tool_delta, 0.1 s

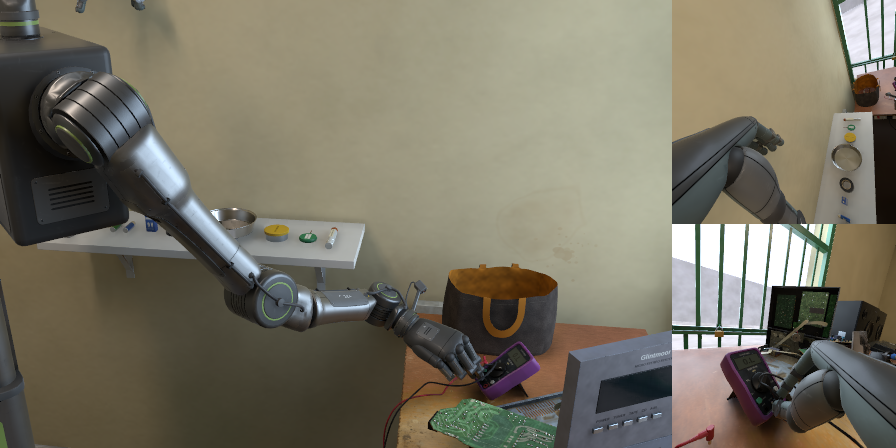R 291 834 1222, 62 79 -2, 47 -39 -79, 0, tips 18 45 147, 19 65 149, 7 53 75, -12 51 67, -26 50 60. L -510 128 1634, 0 100 0, -80 0 -60, 114, tips 18 13 147, 25 -124 148, 5 -124 149, -15 -125 145, -33 -123 122. Camera 889, 0 38 93, 100 0 0

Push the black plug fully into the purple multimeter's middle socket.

R499498503500500500500t502520492i503480491m500499500r500500500l501499500 L500500500500500500500
